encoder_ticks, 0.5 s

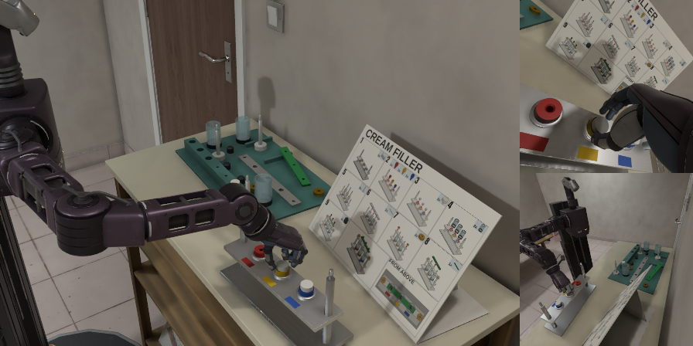R joints 97 69 -103 84 -94 47 -167, 561 -385 116, 0 0 -100, 100 9 0, 29, tips 12 18 105, 20 60 105, 5 59 105, -9 34 51, -18 34 45. Torso joints 654. Base. Camera 317 -1225 862, 20 83 -52, 97 -23 -1
3148,2834,872,3000,974,2579,142,29,12,18,105,20,60,105,5,59,105,-9,34,51,-18,34,45,654,0,0,2048

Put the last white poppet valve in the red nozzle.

3237,2775,890,3115,995,2673,167,32,12,17,105,20,62,105,5,61,106,-9,34,54,-18,33,50,654,0,0,2048
